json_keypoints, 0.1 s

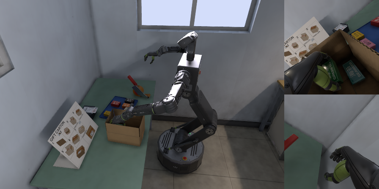R 477 -284 296, 37 1 -93, 93 0 37, 50, tips 15 14 125, 21 80 126, 4 79 125, -12 80 122, -27 81 110. L 454 544 112, 8 -6 -100, -99 -10 -7, 80, tips 16 1 125, 21 -94 126, 4 -94 125, -13 -94 121, -27 -90 109. Base. Camera -111 1527 1177, 28 -77 -57, -94 -33 -1
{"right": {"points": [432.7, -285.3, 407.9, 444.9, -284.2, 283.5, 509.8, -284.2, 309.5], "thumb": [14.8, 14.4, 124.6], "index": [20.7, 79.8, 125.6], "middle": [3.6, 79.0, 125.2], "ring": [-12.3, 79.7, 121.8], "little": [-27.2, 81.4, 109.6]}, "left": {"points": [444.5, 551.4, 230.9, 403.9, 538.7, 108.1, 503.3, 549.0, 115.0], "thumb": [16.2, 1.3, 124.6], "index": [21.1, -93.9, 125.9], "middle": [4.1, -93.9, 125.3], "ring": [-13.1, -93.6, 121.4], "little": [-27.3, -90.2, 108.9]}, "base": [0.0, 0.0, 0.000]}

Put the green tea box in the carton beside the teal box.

{"right": {"points": [432.6, -285.5, 407.9, 444.6, -284.4, 283.4, 509.8, -284.4, 309.6], "thumb": [14.9, 14.4, 124.6], "middle": [3.8, 79.9, 125.3], "ring": [-12.4, 79.5, 121.7]}, "left": {"points": [445.3, 552.5, 190.3, 411.4, 539.0, 68.3, 496.4, 547.9, 73.7], "thumb": [15.5, -10.7, 125.6], "index": [21.1, -89.1, 126.3], "middle": [4.1, -91.2, 125.2], "ring": [-12.9, -91.1, 121.5], "little": [-27.6, -91.4, 108.8]}, "base": [0.0, 0.1, 0.000]}
